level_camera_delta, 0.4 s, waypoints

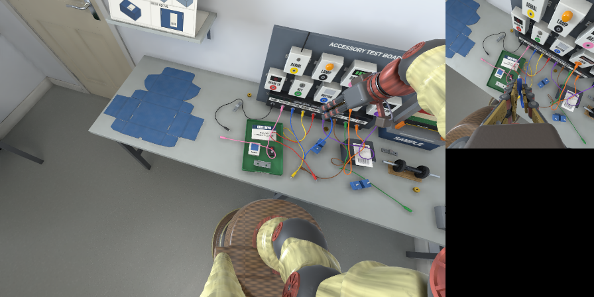R 347 510 378, -11 94 32, 96 1 29, 10. Base. Camera 909, 0 90 43, 100 0 0

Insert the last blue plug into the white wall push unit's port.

R580546575505539500490 B500500500
